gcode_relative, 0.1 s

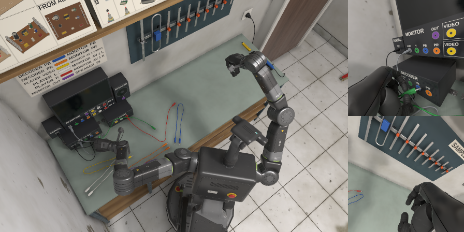R 500 58 527, 0 0 -100, 87 50 0, 8, tips 18 31 106, 18 64 108, 7 43 74, -10 40 66, -22 39 60. L 179 737 74, 39 45 -81, 25 -89 -37, 0, tips 19 -35 106, 20 -56 108, 7 -45 62, -10 -43 56, -22 -41 51. Base. Camera -344 288 1604, 45 1 -89, 15 -99 6

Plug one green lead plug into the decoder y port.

T1 G91 G1 X0.0 Y0.0 Z0.0 A0.0 B0.0 C0.0 S8.4
T2 G91 G1 X-8.4 Y8.4 Z-3.8 A0.5 B0.2 C5.0 S0.0
